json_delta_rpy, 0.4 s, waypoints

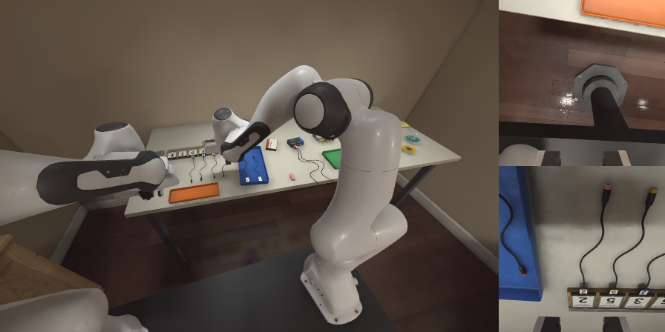R 652 -108 134, 34 -2 -94, 5 100 -1, 30. L 398 194 202, 1 -1 -100, 8 -100 1, 30. Camera -84 -23 720, 70 -20 -68, -28 -96 0

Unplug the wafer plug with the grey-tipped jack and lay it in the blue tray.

{"right": {"position": {"x": 62.4, "y": 78.5, "z": -25.1}, "rotation": {"roll": -0.2, "pitch": -5.3, "yaw": -0.2}}, "left": {"position": {"x": -3.4, "y": 9.7, "z": 1.9}, "rotation": {"roll": 0.7, "pitch": 0.3, "yaw": 0.4}}}
